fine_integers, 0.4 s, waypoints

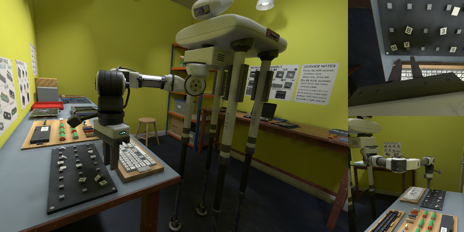R 690 171 45, 0 -1 -100, 24 -97 1, 24. Base. Camera 803 602 284, -59 -78 -21, -81 59 8
68967,17059,4479,31111,3805,-32,2361,0,0,0

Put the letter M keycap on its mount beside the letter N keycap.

71911,20331,2354,31082,4891,7,2361,-14,-12,-1
